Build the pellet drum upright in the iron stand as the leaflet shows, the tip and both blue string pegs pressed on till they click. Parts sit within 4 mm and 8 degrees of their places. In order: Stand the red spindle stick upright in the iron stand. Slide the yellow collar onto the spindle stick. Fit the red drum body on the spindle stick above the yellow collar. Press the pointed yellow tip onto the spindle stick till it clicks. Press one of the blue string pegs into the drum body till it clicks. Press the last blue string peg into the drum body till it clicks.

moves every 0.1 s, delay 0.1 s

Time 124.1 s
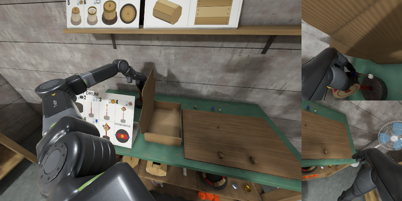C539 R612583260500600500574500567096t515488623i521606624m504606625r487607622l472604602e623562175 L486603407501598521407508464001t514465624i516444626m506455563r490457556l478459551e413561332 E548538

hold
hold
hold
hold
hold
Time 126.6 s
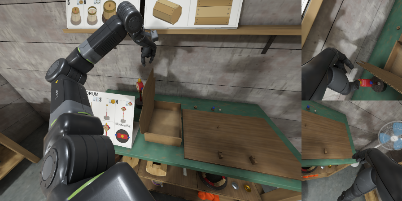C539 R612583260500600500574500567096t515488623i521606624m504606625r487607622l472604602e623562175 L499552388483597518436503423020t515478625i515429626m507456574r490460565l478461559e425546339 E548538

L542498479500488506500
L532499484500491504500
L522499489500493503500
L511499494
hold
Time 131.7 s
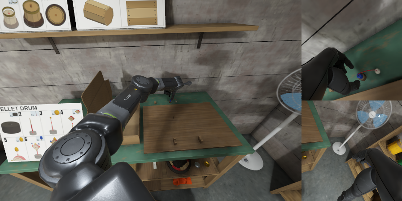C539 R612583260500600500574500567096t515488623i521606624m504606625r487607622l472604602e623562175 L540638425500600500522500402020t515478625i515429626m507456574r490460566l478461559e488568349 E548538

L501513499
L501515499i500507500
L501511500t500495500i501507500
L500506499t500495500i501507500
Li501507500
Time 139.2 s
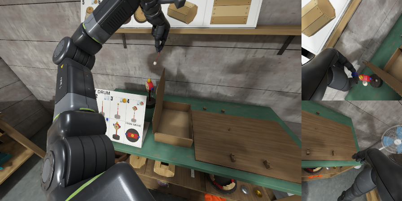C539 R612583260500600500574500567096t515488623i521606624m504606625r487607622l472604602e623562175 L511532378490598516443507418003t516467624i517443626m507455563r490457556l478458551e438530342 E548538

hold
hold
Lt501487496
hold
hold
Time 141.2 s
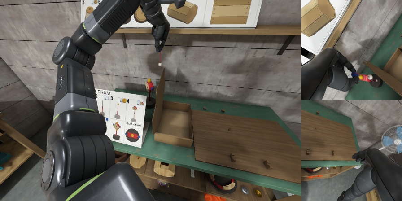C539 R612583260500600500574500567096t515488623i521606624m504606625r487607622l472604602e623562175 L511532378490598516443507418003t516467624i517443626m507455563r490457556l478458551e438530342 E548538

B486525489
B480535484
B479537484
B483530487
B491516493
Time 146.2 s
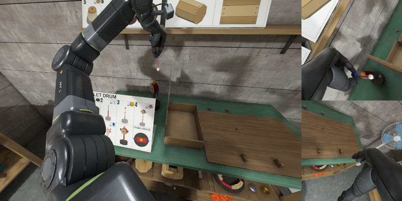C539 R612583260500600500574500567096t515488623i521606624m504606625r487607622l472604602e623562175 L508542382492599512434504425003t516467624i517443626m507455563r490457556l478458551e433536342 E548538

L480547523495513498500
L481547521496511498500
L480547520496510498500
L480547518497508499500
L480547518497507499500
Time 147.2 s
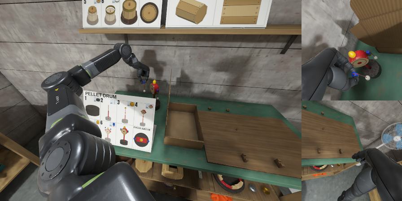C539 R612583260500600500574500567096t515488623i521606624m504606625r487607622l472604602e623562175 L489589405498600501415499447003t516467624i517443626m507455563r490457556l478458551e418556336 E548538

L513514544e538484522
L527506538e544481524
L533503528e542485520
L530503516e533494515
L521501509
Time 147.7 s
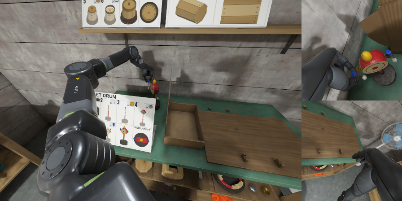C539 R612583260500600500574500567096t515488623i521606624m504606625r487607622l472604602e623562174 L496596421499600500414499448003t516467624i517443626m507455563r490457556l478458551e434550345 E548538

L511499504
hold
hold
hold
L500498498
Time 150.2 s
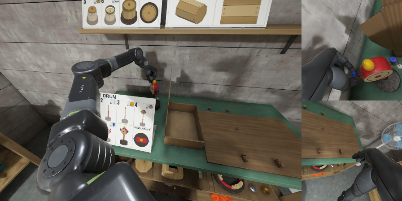C539 R612583260500600500574500567096t515488623i521606624m504606625r487607622l472604602e623562175 L502598424498600503414499448003t516467624i517443626m507455563r490457556l478458551e439550347 E548538

L500499499501500499500
L500499498502500499500
L500500498
L500501498
L500502499
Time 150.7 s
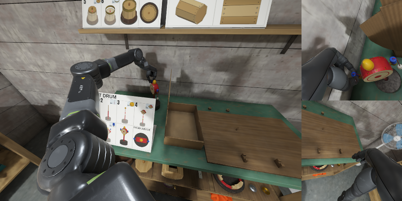C539 R612583260500600500574500567096t515488623i521606624m504606625r487607622l472604602e623562175 L502598424499600504414501448003t516467624i517443626m507455563r490457556l478458551e438550347 E548538

L500502499
L499501501499500499500
L498501503497500498500
L497501504496500498500
L497502504496500498500
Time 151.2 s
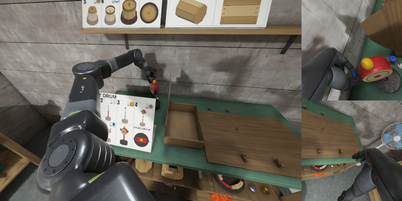C539 R612583260500600500574500567096t515488623i521606624m504606625r487607622l472604602e623562175 L501600425500600502415501448003t516467624i516443626m507455563r490457556l478458551e439551347 E548538

L498502504496500498500
L497502505496500498500
L497502504497500498500
L498503502498500498500
L499504500
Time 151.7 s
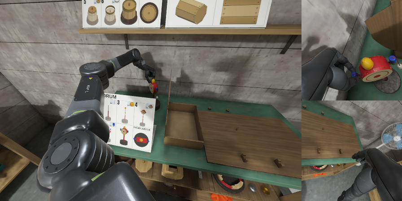C539 R612583260500600500574500567096t515488623i521606624m504606625r487607622l472604602e623562175 L500601427504600495415501448003t516467624i516443626m507455563r490457556l478458551e444552349 E548538

hold
L500502499500500500500
hold
hold
hold
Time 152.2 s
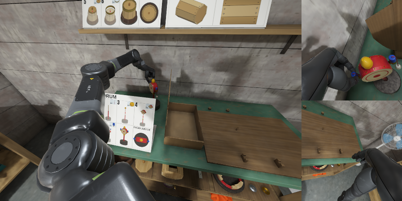C539 R612583260500600500574500567096t515488623i521606624m504606625r487607622l472604602e623562175 L500602428505600495415502448003t516467624i516443626m507455563r490457556l478458551e445553349 E548538

hold
hold
hold
L500502498
hold
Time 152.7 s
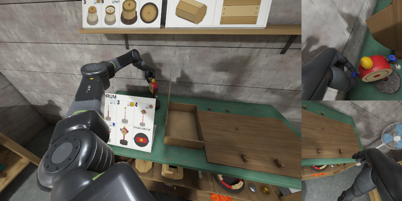C539 R612583260500600500574500567096t515488623i521606624m504606625r487607622l472604602e623562175 L500602428505600495415502448002t516467624i516443626m507455563r490457556l478458551e445553349 E548538

L500502498
hold
L500502499
hold
hold
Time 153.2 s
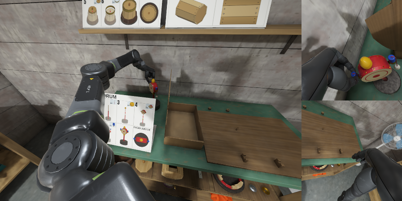C539 R612583260500600500574500567096t515488623i521606624m504606625r487607622l472604602e623562175 L500602428505600495415502448002t516467624i516443626m507455563r490457556l478458551e445553349 E548538

Lt501486496
L500501499500500500500t502478492i503521491r500501501l501500501
L499501499501500499500t503470487i505529486
L499503498501500498500i504529485r500501500
L499505498501500498500t505471487i502530484r500499499
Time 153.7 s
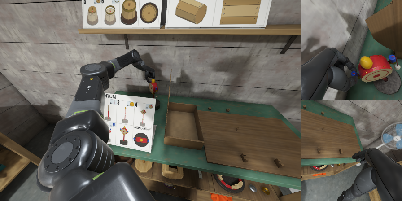C539 R612583260500600500574500567096t515488623i521606624m504606625r487607622l472604602e623562175 L500602428506600495415503448001t514465624i519443626m507455563r490458557l478458551e445553349 E548538

L499507498501500499500i504530485
L499509498
L499510499
L499511500499500500500t508472488i505530485l500500499
L499510501
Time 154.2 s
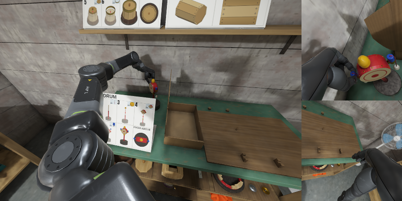C539 R612583260500600500574500567096t515488623i521606624m504606625r487607622l472604602e623562175 L500604428508600497415505448001t513464624i517443626m507455563r490457556l479458551e443554349 E548538

L498508501498500501500
hold
L499506501500500501500
L499504500
L499501500501500501500
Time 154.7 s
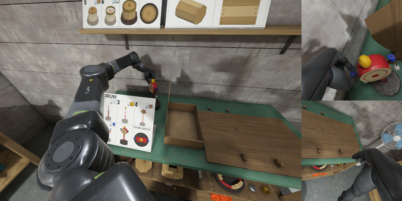C539 R612583260500600500574500567096t515488623i521606624m504606625r487607622l472604602e623562176 L500603428509599496415506448001t514465624i516443626m507455563r490457556l478458551e444555350 E548538

L499499499501500502500
L500498499
L500499499501500501500
hold
hold
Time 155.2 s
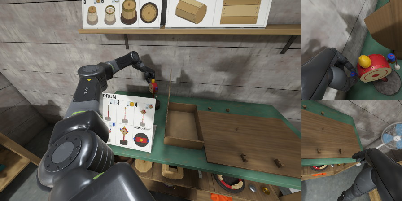C539 R612583260500600500574500567096t515488623i521606624m504606625r487607622l472604602e623562175 L500603427508600497415505448001t515465624i516443626m507455563r490457556l478458551e442554348 E548538

hold
hold
hold
hold
hold
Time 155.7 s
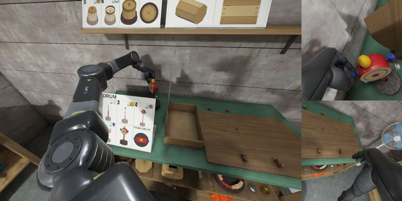C539 R612583260500600500574500567096t515488623i521606624m504606625r487607622l472604602e623562175 L500603427508600497415505448001t515465624i516443626m507455563r490457556l478458551e442554348 E548538

hold
hold
L502498497502500500500t507474489i505527487
L503497495503500500500t507479492i504522490m500500499
L504496493504500500500t506484495i503517494
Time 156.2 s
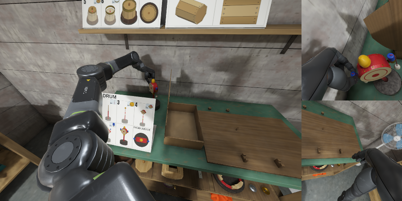C539 R612583260500600500574500567096t515488623i521606624m504606625r487607622l472604602e623562175 L500603427508600498415506448001t516465624i516443626m507455563r490457556l478458551e441554348 E548538

L504496493504500500500t503492498i501509497r500500499
Lt499494499i501507498m500500501r500501500l500500501
L502498497t498495499m500501502r500501501
Li501506498m500501503r500501502l501501502
Lm500501503r500501503l501501502
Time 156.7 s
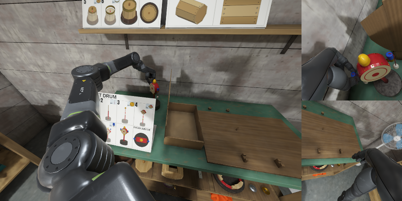C539 R612583260500600500574500567096t515488623i521606624m504606625r487607622l472604602e623562175 L501602425507600502415508449003t517467625i516443626m507455563r490458556l478458551e438554347 E548538

Lm500500503l501501502
Li501506498r500500502l500501502
hold
L500498498m500500501r500500501
L499498498501500499500
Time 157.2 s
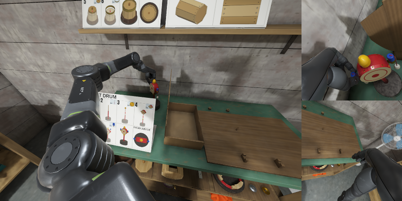C539 R612583260500600500574500567096t515488623i521606624m504606625r487607622l472604602e623562175 L501602425508600502415508449003t516467625i516443626m507456567r490458560l478460554e438554347 E548538

L498498498
hold
L499498498500500499500
hold
hold
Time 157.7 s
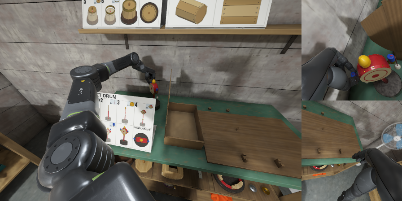C539 R612583260500600500574500567096t515488623i521606624m504606625r487607622l472604602e623562175 L501602425509600503415509449003t516467625i516443626m507456568r490458560l478460554e436554346 E548538

hold
hold
hold
hold
hold
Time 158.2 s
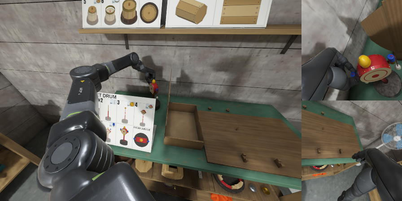C539 R612583260500600500574500567096t515488623i521606624m504606625r487607622l472604602e623562175 L501602425509600503415509449003t516467625i516443626m507456568r490458560l478460554e436554346 E548538

hold
hold
hold
hold
hold
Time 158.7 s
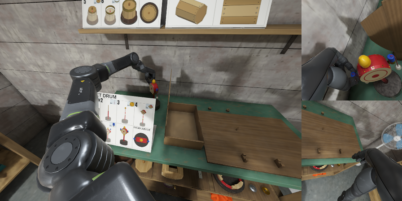C539 R612583260500600500574500567096t515488623i521606624m504606625r487607622l472604602e623562175 L501602425509600503415509449003t516467625i516443626m507456568r490458560l478460554e436554346 E548538

Lt499496499i500504499
Lt500499500i500502500
Lt500501500i500499500
L500497499t500501500
L498489501t500502500i500498500
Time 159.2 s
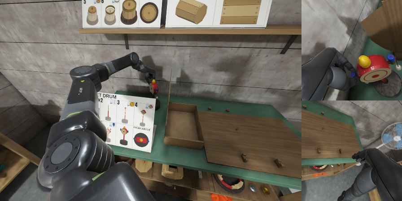C539 R612583260500600500574500567096t515488623i521606624m504606625r487607622l472604602e623562175 L501602425509600503415509449004t516468625i516442626m507456568r490458560l478460554e436554346 E548538

L494480502500500501500t501502500i500497500
L484477494500499502500t500505500i499493500m500500501r500500501l500500501e488493493
L475480482500498503500t499510499i499489499m500500502r500501503l501501502e472496485
L470486468500497503500t499507499i499490499r500501504l501501504
L471490460499496503500m499500502r500502503
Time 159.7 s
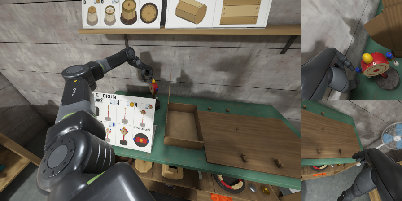C539 R612583260500600500574500567096t515488623i521606624m504606625r487607622l472604602e623562174 L493594421506600503415507447016t516475625i515433626m507456569r490459562l479461556e431552344 E548538

L479487455499496503500m499500502r500500502
L487484453498496503500r500500502l500500502
L494482455498496503500m500500502
L496483461498497503500m500500502
L497487470498498502500m500500502
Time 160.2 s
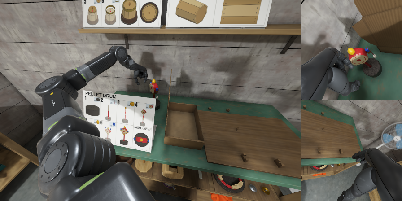C539 R612583260500600500574500567096t515488623i521606624m504606625r487607622l472604602e623562175 L485588400502600502419502441020t515478624i515429625m506456572r490460566l479461560e414559333 E548538

L498490480498498501500m500500502
L500495489
L501497495i500501500
Lm500500501
hold
hold
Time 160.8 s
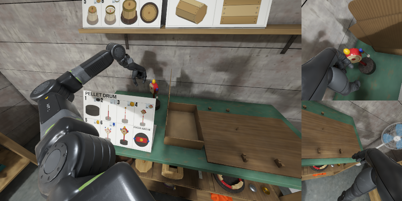C539 R612583260500600500574500567096t515488623i521606624m504606625r487607622l472604602e623562175 L484585393500600500421500439020t515478624i515429625m506456574r490460566l479461560e411561329 E548538

hold
hold
L502499500
hold
hold
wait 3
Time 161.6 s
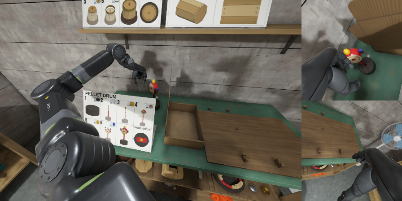C539 R612583260500600500574500567096t515488623i521606624m504606625r487607622l472604602e623562175 L484585393500600500420500439020t515478624i515429625m506456574r490460566l479461560e411561330 E548538

hold
L501499499
hold
hold
hold
